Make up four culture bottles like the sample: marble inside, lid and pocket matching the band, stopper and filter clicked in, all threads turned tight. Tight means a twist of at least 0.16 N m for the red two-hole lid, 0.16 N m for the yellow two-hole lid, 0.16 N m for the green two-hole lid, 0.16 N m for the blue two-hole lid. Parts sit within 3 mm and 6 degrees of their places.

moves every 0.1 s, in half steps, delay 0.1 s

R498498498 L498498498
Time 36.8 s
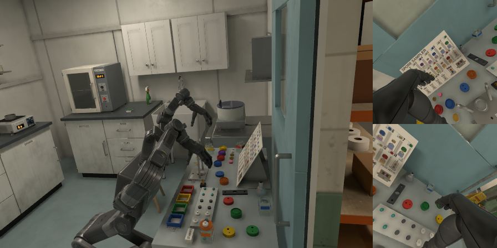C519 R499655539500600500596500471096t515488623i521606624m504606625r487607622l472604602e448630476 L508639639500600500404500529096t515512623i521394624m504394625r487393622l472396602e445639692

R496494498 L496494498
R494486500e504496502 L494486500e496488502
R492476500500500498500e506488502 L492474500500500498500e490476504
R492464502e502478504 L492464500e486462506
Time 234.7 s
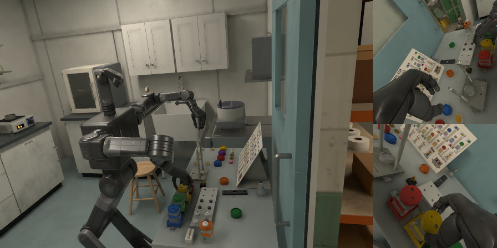C519 R474698558499600500600501503047t515515624i524577625m506577625r490543556l478542551e462612489 L504645647500600500441500580027t515474625i524433625m506432625r490460566l479461560e423603701

R500500500500616498500e497588570
R500498502500606498500e489582562
R500498500500588498500
R500498498500570498500e497524542
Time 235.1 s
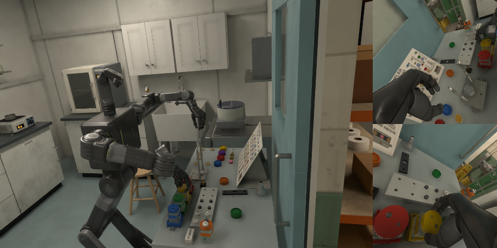C519 R474698558499600500573500431047t514515624i524577625m506577625r490543556l478542551e461632499 L504645647500600500440500580027t515474625i524433625m506432625r490460566l479461560e423603701

R500498496500558498500t508532492i497484497e509486538
R500498498500552500500e511476534
R500498498500532500500
Rt512533492
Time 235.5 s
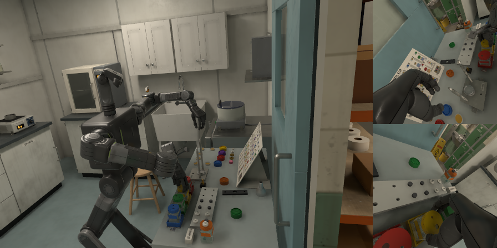C519 R474698558500600500537500407046t510516624i524576625m507578625r490543556l478542551e461634506 L504645647500600500441500580027t515474625i524433625m506432625r490460566l479461560e423603701

hold
Rt516533492m499483495
hold
R498498498500504500500
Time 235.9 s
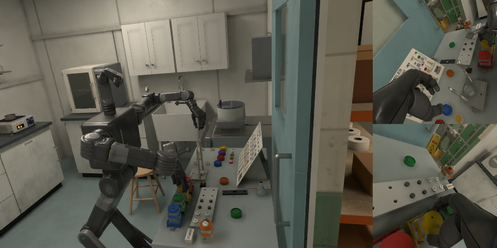C519 R474698558500600500534500406046t509516624i525576625m507578625r490543556l478542551e461633506 L504645647500600500441500580027t515474625i524433625m506432625r490460566l479461560e423603701

Rt517533491
hold
hold
R498498498500500500500t512522496i497490498m499489497
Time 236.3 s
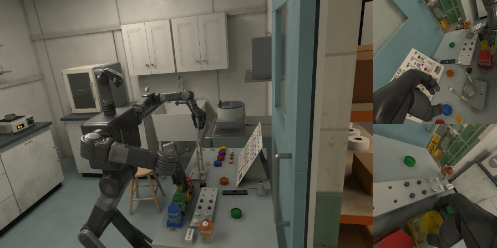C519 R474698558500600499534500406046t510516624i525576625m507578625r490543556l478542551e461633507 L504645647500600500441500580027t515474625i524433625m506432625r490460566l479461560e423603701

R498498498500498500500t503505500i499498500m500497500
R498498498500496500500t500499500i500501500m500501500
R500498498500496500500t500499500i500501500m500501500
R500498498502496500500t500499500i500502500m500502500
